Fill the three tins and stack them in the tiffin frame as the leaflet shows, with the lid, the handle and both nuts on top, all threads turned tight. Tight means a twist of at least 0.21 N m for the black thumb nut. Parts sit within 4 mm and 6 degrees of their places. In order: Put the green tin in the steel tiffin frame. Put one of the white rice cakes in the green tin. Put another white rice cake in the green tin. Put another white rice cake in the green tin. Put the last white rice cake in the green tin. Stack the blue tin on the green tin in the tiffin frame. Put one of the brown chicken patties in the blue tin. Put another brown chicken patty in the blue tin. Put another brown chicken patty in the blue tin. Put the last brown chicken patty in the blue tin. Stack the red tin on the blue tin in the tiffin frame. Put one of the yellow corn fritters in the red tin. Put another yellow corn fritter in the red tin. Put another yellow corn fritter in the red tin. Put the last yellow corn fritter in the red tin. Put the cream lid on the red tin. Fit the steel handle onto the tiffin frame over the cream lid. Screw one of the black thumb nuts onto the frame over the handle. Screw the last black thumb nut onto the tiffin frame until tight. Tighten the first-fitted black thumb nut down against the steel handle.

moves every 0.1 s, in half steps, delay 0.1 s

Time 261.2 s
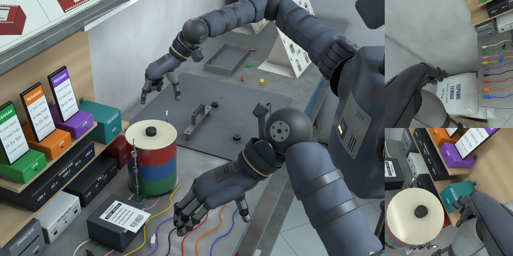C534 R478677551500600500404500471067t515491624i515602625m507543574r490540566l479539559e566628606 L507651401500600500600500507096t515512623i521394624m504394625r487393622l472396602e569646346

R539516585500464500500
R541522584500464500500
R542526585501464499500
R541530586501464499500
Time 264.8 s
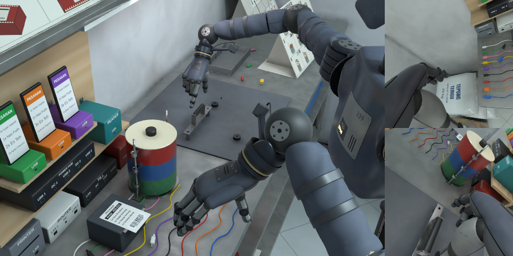C534 R506715608501600500456500410071t515488623i515605624m507543574r490540566l479539559e584640612 L506651401500600500600500507096t515512623i521394624m504394625r487393622l472396602e569646346

R501550501
R500530500
R501514499
hold
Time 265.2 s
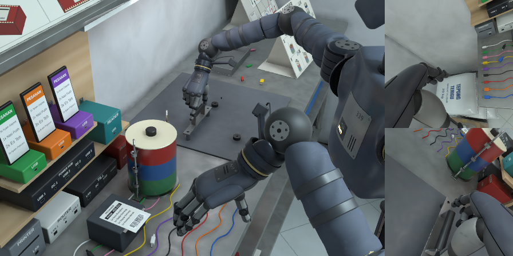C534 R507725608500600500456500410071t515488623i515605624m507543574r490540566l479539559e581641612 L506651401500600500600500507096t515512623i521394624m504394625r487393622l472396602e569646346

R500500500
Rt500508501i500491502
Rt500509501i500489502
Rt500506501i500491501
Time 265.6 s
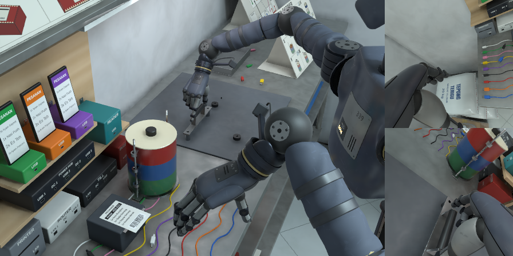C534 R507725608500600500456500410065t515492624i515600625m507543574r490540566l479539559e581641612 L506651401500600500600500507096t515512623i521394624m504394625r487393622l472396602e569646346

Rt500505501i500496501
Rt500512502i500490502m500500498r500500498l500500499
Rt500520503i500483503m500500497r500500497l500500497
Rt500521503i501481502m500500497r500500497
